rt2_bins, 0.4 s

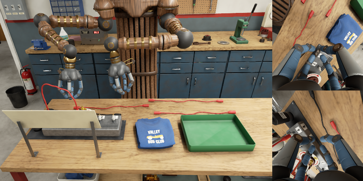R 633 -416 144, 29 -8 -95, -20 97 -14, 31, tips 0 -26 179, 25 0 179, 0 25 179, -26 0 178. L 655 -73 196, 10 18 -98, 16 97 20, 32, tips 0 26 179, 25 1 179, 0 -26 179, -25 0 179. Base. Camera 1666 50 787, -86 -4 -51, -3 100 -3

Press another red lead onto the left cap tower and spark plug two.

0 113 142 115 94 160 158 214 128 128 128 128 128 128 128 128 128 128 128 128 102 160 104 152 150 96 214 128 128 128 128 128 128 128 128 128 128 128 128 128 128 128
